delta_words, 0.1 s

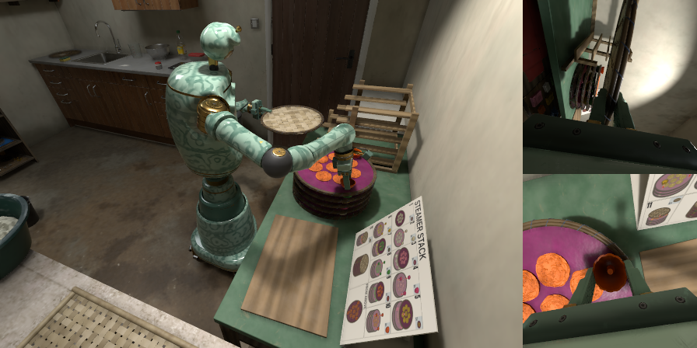R 320 653 754, 25 96 -10, -33 -1 -94, 47. L 27 655 1418, 79 -2 -61, -2 -100 1, 13. Base. Camera 837, -2 62 78, 100 4 0

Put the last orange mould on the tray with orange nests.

R right 4 down 2 away 1 tipright 1 close 9 L right 0 tipaway 0 close 13 B500500500
